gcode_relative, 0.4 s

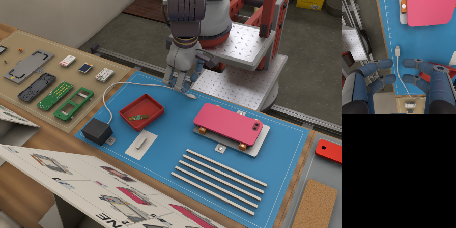R 646 98 852, -1 -13 -99, 100 -5 -1, 17, tips 18 -19 130, 18 14 129, -18 14 129, -18 -14 129. Camera 1123 428 1404, -50 -42 -76, -52 84 -12

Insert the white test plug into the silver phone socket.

G91 G1 X-1.3 Y-3.0 Z-20.6 A-1.2 B0.0 C-0.4 S20.2
M100 (thumb) 0.0 2.7 0.4
M100 (index) 0.0 1.2 0.1
M100 (middle) 0.0 0.9 0.1
